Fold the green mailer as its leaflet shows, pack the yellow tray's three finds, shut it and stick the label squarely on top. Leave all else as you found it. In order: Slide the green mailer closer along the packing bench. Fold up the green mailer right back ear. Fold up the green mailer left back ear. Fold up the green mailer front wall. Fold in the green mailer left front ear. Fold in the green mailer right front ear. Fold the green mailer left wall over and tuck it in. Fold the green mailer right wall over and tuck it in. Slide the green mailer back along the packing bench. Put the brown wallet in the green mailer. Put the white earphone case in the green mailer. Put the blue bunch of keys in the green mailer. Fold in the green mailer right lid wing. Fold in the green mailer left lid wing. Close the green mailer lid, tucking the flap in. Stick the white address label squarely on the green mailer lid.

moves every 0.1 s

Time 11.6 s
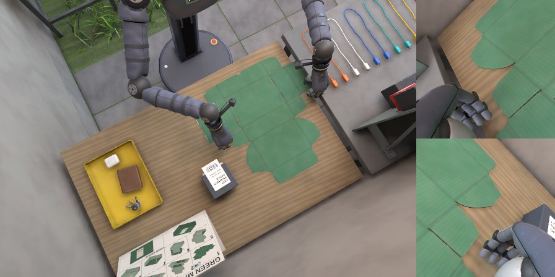C581 R514781298491599511560514421036t515521624i521572625m504572625r488573622l473575609e430745341 L612781353495599513464486592036t515479624i521427625m504427625r488427622l473425609e602742448

R500506499
R500500500500500500500
L500499501
hold
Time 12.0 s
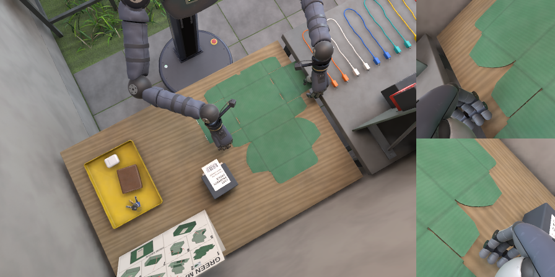C581 R514782297492599511560514421036t515521624i521572625m504572625r488573622l473575609e430745341 L613782353495599513464486592036t515479624i521427625m504427625r488427622l473425609e602742448

hold
hold
R499506501 L499505500502510494500
R500512502 L499511500504519488500
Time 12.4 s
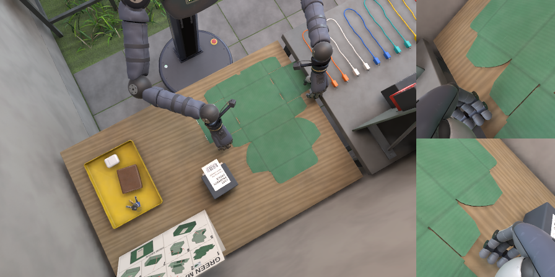C581 R514783297492599511560514421036t515521624i521572625m504572625r488573622l473575609e430746341 L613783353499599514469486594036t515479624i521427625m504427625r488427622l473425609e602742448

R500515502 L499514499503519488500
R501513502 L499513499501514491500
R501511502 L498511501501507495500
R501508504 L497508502
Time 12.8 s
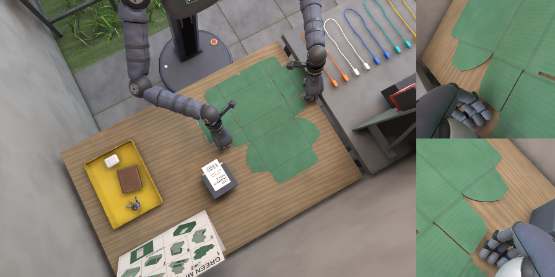C581 R515789298492599511560514421036t515521624i521572625m504572625r488573622l473575609e430748343 L613788352516597516487486598036t515479624i521428625m504428625r488427622l473425609e602743448

R501505507 L494506503
R500505509 L490505504
R493504504 L485505500500496504500
R485504497 L481505494500492507500
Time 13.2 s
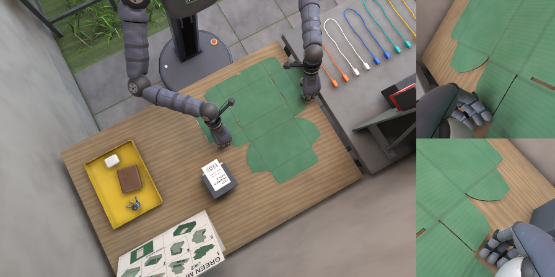C581 R514789300493599510560513421036t515521624i521573625m504572625r488573622l473575609e429749344 L609789353513598515483487598035t515479624i520430625m504428625r488427622l473425609e601744449

R478505491 L477505490500489508500i501498501
R475504489 L476504489500488508500i502496501
R476504490501501501500m500501500 L477504489499489508500
R480504491e485495499 L480504490499490507500i502494501
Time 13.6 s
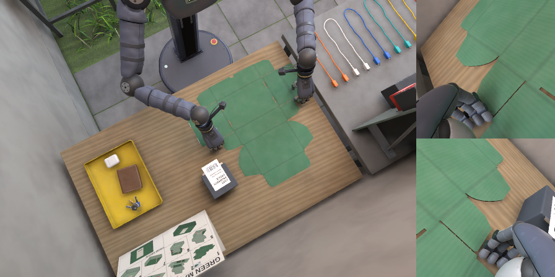C581 R505789296493599511560513421036t515521624i521571625m504572625r488573622l473575609e422748344 L599789348500599513470487594035t515479625i521431625m504428625r488427622l473425609e598747445

R485504493 L485504493500493505500
R489504495 L490504496500495503500i501494501
Ri500502501 L494504498i501494501
L496504499
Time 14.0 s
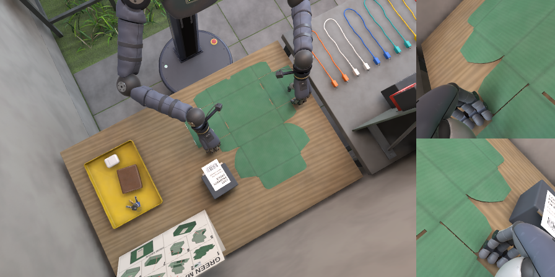C581 R502789295493599511560513421036t515521624i521571625m504573625r488573622l473575609e418746344 L596789347496599512464487593036t515479625i521428625m504428625r488427622l473425609e596749443

L498504499501500501500
Li500494501
Ri499503500 B499500500
B492500500
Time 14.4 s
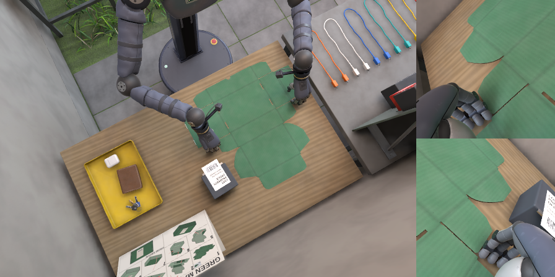C581 R502789295493599511560513421036t515521624i521572625m504573625r488573622l473575609e418746344 L596789347496599512464487593036t515479625i521428625m504428625r488427622l473425609e596749443

B479500500
B463500499
L496506506i501502501 B451500498
R496505506501500502500i500495500 Li501505501 B444500498
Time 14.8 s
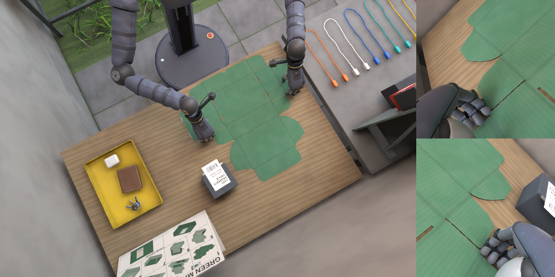C581 R496789306493599510560512421039t515521624i520578626m504573625r488573622l473575609e412746355 L590788358496599511464488593041t515479625i521419626m504427626r488427622l473425609e589749455

Ri501494500 Li500507500 B441500498
Ri501494500 Li500508499 B443500499
Ri501494500 Li500509499 B450500499
Li500508499 B461500499
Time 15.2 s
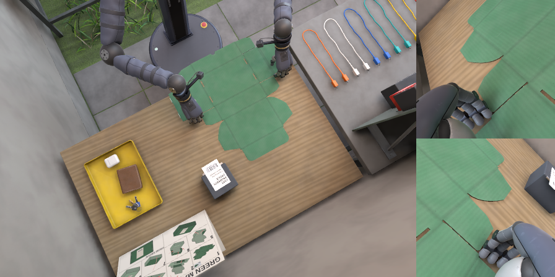C581 R483789328493599510559513420037t515521624i521573626m504573625r488573622l473575609e400746377 L577789379496599511465488593038t515479625i521425626m504427625r488427622l473425609e578749476

R500505499 Li500507499 B475500500
hold
hold
Li500501500
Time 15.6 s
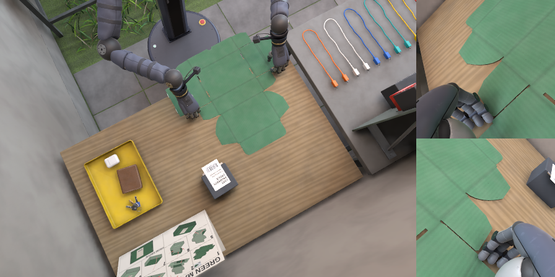C581 R480789333492599510559513420034t515521624i521568625m504572625r488573622l473575609e397746382 L574789385496599512465487593033t515479625i521433624m504429625r488427622l473425609e575749481

Ri499502500 Li500497501
Ri499505501 Li500494501m500496501
Ri500506501 Li500493501
Ri500506501m500501501 Li499493501m500497501
Ri500507501 Li499493501m499497501
Ri500508501 Li500492501
